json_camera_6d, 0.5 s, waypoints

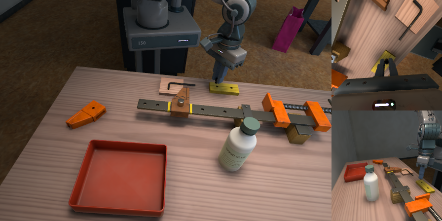R 173 -109 675, -5 67 74, -58 -62 53, 12. Camera 475, 5 -67 -74
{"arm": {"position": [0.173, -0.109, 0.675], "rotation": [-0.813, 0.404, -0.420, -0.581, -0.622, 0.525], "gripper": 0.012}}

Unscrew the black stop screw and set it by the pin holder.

{"arm": {"position": [0.182, -0.103, 0.688], "rotation": [-0.846, 0.365, -0.388, -0.530, -0.645, 0.550], "gripper": 0.008}}
